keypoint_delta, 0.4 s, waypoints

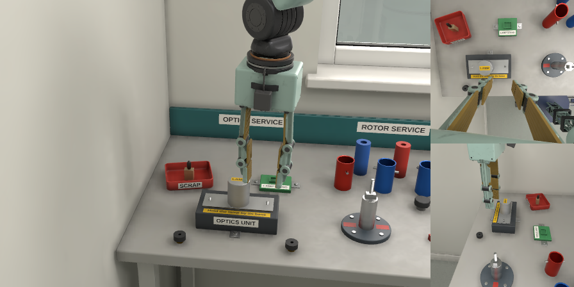R 101 589 1017, -1 100 1, 96 2 -29, 58. Base. Camera 745, 0 46 89, 100 0 0

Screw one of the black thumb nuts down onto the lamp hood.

R553534448521500508480498484 B500500500
